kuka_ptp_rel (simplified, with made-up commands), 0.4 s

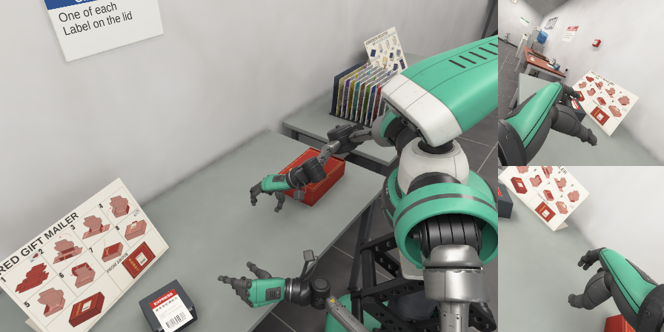R joints 56 37 -66 127 11 -96 74, 475 -66 150, 25 -3 -97, 96 -8 25, 62, tips 15 8 124, 24 85 125, 6 85 126, -10 40 66, -21 39 60. L joints -5 54 -26 127 -57 -49 165, 500 218 160, 84 -49 -22, -54 -78 -31, 60, tips 15 5 125, 15 -97 126, 6 -44 74, -10 -40 65, -21 -39 59. Torso joints 252. Base. Camera 294 763 930, 22 -78 -59, -97 -23 -6

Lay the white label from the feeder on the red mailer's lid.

R: PTP_REL {A1 0.01, A2 0.02, A3 0.02, A4 0.05, A5 0.01, A6 -0.03, A7 0.00}
L: PTP_REL {A1 -5.72, A2 2.56, A3 11.56, A4 -6.40, A5 -13.57, A6 16.28, A7 6.55}
L: GRIP(54.3)
L: SET_thumb({thumb_x 0.1, thumb_y 3.1, thumb_z -1.8})
L: SET_index({index_x 0.1, index_y -0.3, index_z -1.5})
L: SET_middle({middle_x 0.0, middle_y 0.0, middle_z 1.0})
L: SET_ring({ring_x 0.0, ring_y 0.0, ring_z 2.0})
L: SET_little({little_x 0.0, little_y 1.0, little_z 1.0})
